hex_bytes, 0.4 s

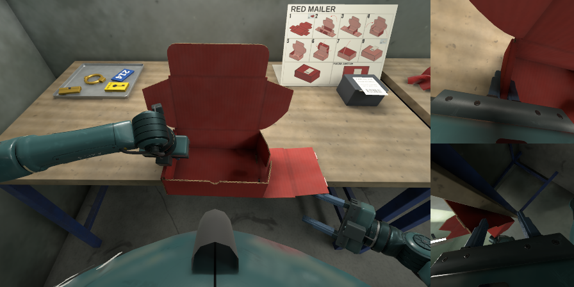R 252 505 231, -81 18 56, -20 80 -56, 64. L -119 459 367, 2 90 43, 100 0 -4, 9. Base. Head 0 48. Camera 1265, 0 74 67, 100 0 0

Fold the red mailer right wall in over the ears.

7416448066758514C56AF800800800800800800FFF800800800800800
